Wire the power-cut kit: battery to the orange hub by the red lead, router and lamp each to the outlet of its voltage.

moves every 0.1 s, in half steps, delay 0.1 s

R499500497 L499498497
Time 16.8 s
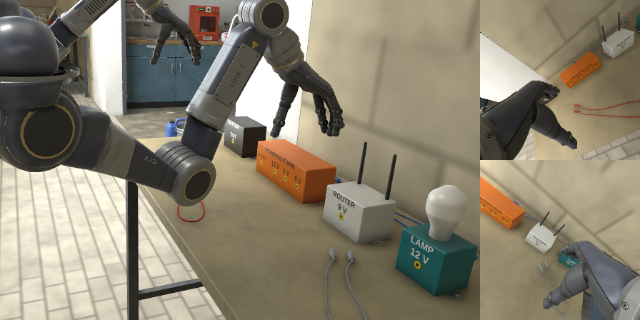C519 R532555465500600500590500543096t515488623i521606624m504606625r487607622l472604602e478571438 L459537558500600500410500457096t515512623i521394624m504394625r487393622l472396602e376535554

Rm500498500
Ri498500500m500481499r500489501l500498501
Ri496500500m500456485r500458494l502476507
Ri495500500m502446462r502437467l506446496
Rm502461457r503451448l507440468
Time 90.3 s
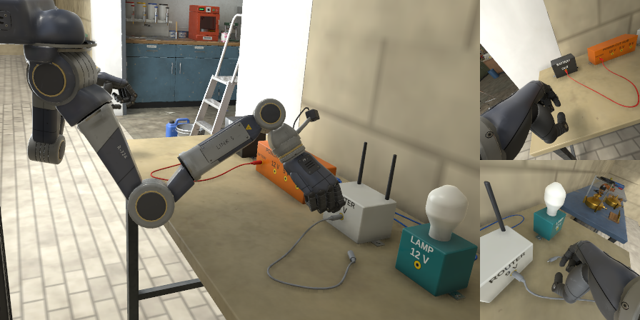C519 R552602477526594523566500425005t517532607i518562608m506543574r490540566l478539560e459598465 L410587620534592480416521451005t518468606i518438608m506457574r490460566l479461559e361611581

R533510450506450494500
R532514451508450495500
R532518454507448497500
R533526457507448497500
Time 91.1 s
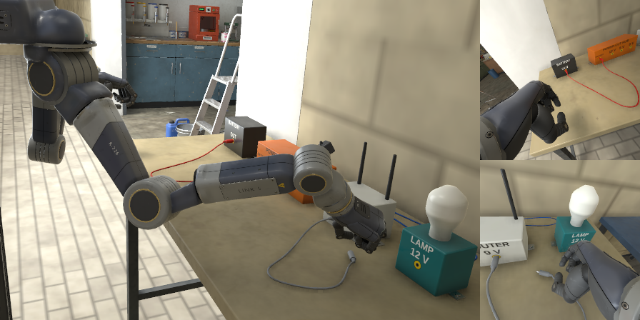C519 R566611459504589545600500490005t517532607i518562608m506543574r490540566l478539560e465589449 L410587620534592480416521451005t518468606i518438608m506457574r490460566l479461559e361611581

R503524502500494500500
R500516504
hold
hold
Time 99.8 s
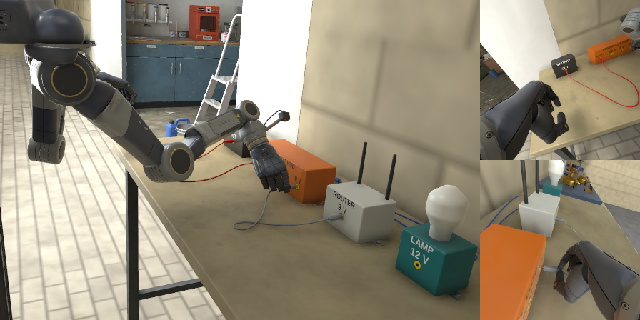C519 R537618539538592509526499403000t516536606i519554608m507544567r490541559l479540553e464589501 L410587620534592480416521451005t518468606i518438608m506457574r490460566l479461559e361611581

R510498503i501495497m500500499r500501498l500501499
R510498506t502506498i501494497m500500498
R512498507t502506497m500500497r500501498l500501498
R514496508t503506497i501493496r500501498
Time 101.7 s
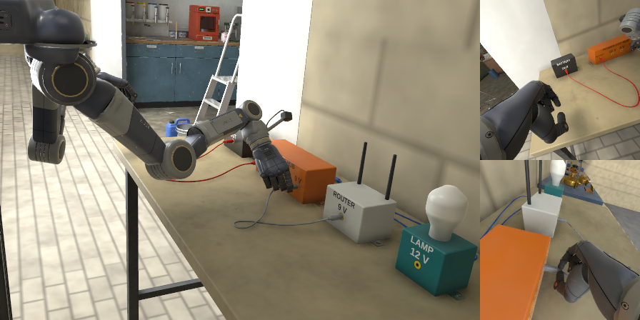C519 R539618540538592509526499403000t516536606i519554609m507545564r490542558l478542552e464587502 L410587620534592480416521451005t518468606i518438608m506457574r490460566l479461559e361611581

Rt502496500i499507499m500500506r500499506l500499504
Rt502496501i499507500m499501504r500500505l501498506
Rr500501503l501498504
R498496499t502497501m500500502r500500502l501499503
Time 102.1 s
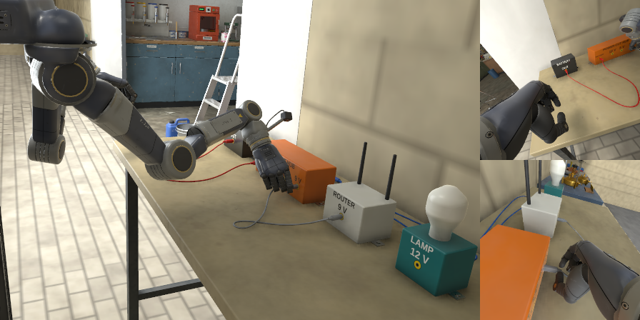C519 R539618539538592509526499403004t516534606i518560607m506545571r490540563l478540557e464588502 L410587620534592480416521451005t518468606i518438608m506457574r490460566l479461559e361611581

R492484498r500500502
R481468493
R465454484t500501500m500499501
R453448477e498514480
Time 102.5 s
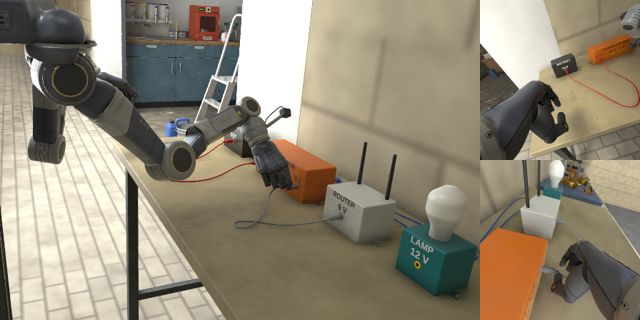C519 R538615539538592510526499403007t518531607i518562608m506545573r490540566l479539559e464588501 L410587620534592480416521451005t518468606i518438608m506457574r490460566l479461559e361611581

R453456477m500499501e490516485
R460468481e461524514
R464478483e444528532
R466484482e448524529
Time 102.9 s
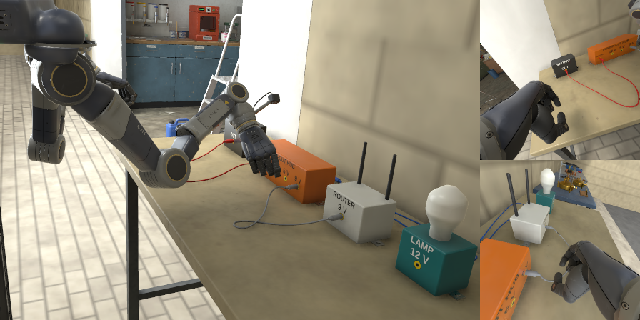C519 R529605535539592510526500403006t518532607i518562608m506544574r490540566l479539560e460592500 L410587620534592480416521451005t518468606i518438608m506457574r490460566l479461559e361611581

R479490488e468512518
hold
hold
hold
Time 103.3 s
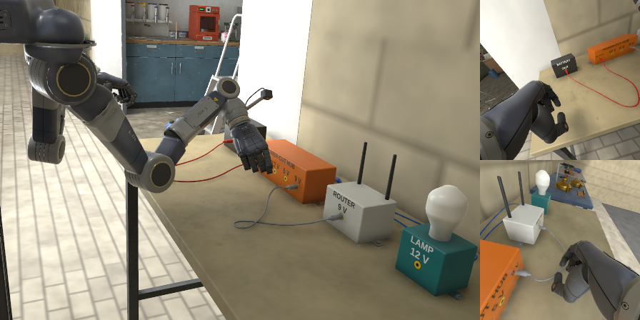C519 R523602532538592510526499403006t518532607i518562608m506543574r490540566l479539560e452596504 L410587620534592480416521451005t518468606i518438608m506457574r490460566l479461559e361611581

R498498499 L498498499
R498488499e502490501 L498488499e499490502
R499472497e502472501 L498472499e499474502
R499460497e500460500 L498460499e500462500
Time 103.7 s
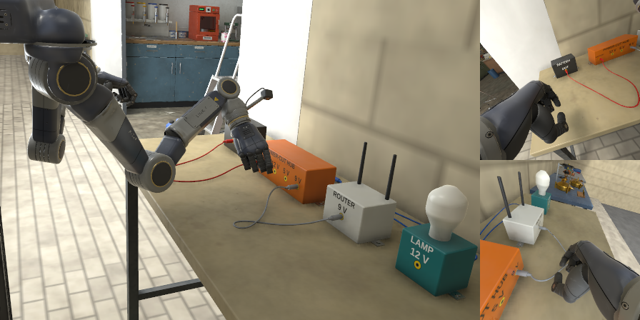C519 R523602532538592509526499403006t518532607i518562608m506543574r490540566l479539560e452595504 L410587620534592480416521451005t518468606i518438608m506457574r490460566l479461559e361610581

R498458499e500458500 L498458496e501458498
R498464499e500462500 L498464496e503462495
R498478499e500476500 L499478497e502476497
hold
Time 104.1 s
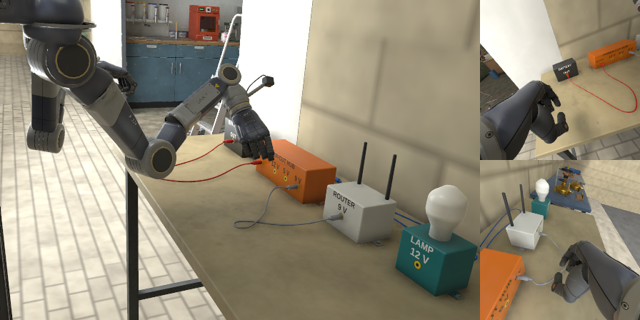C519 R524593532538592509526499403006t518532607i518562608m506543574r490540566l479539560e452586504 L410578620534592480416521451005t518468606i518438608m506457574r490460566l479461559e361602581

hold
hold
hold
B501500500
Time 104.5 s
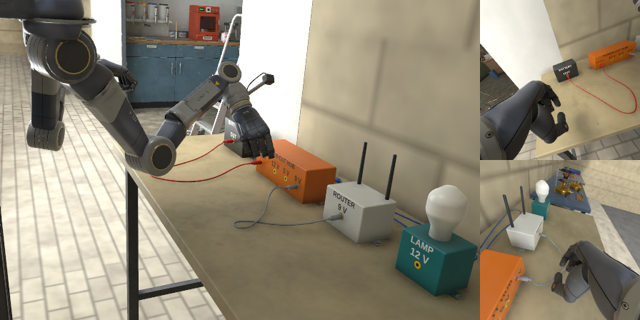C519 R524592532538592509526499403006t518532607i518562608m506543574r490540566l479539560e452585504 L410576620534592480416521451005t518468606i518438608m506457574r490460566l479461559e361601581

B507503500
B518507500
B530511500
B540515500
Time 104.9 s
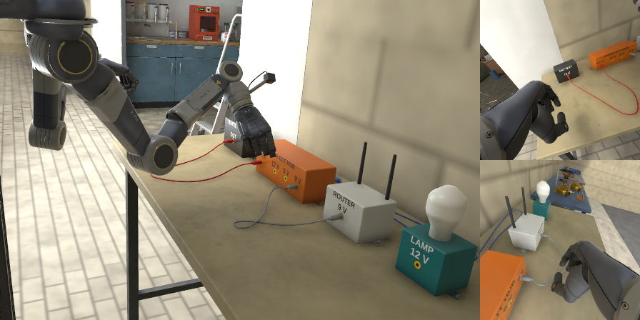C519 R524591533539592510526499403006t518532607i518562608m506543574r490540566l479539560e455585507 L411576621534592480416521451005t518468606i518438608m506457574r490460566l479461559e363601584

B546518500
B549519500
B548518500
B544517500
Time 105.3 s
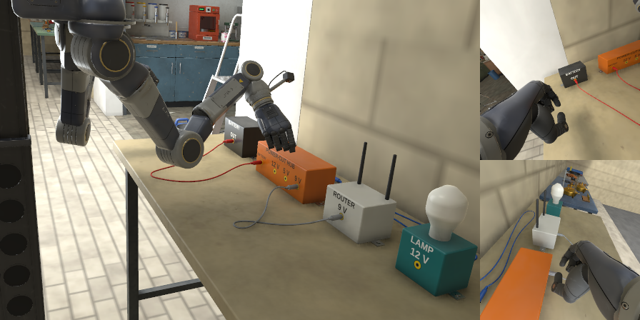C519 R539592548538592509526499403006t518532607i518562608m506543574r490540566l479539560e470585522 L425576635534592480416521451005t518468606i518438608m506457574r490460566l479461559e378601599

B537514500
B527510500
B514506500
hold
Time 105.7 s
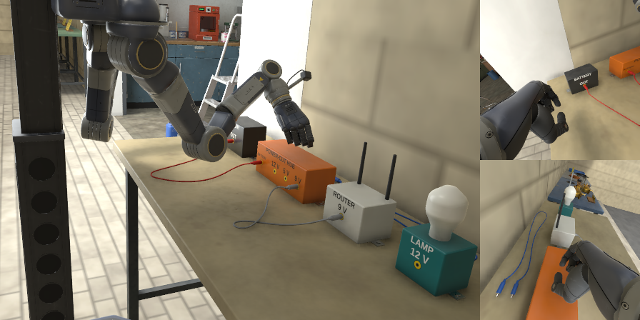C519 R554592564538592509526499403006t518532607i518562608m506543574r490540566l479539560e482585535 L440577651534592480415520451005t518468606i518438608m506457574r490460566l479461559e390601612

hold
hold
hold
hold
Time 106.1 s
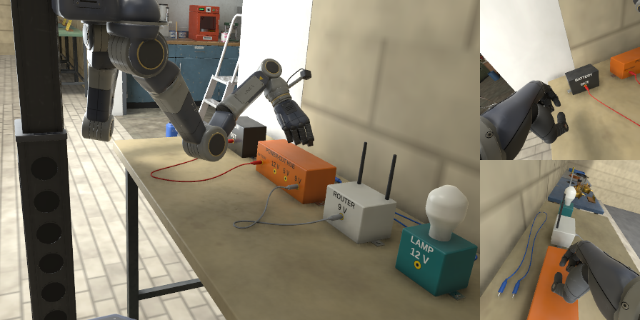C519 R553591563539592510526499403006t518532607i518562608m506543574r490540566l479539560e482585536 L439576651534592480416521451005t518468606i518438608m506457574r490460566l479461559e391601613

hold
hold
hold
hold
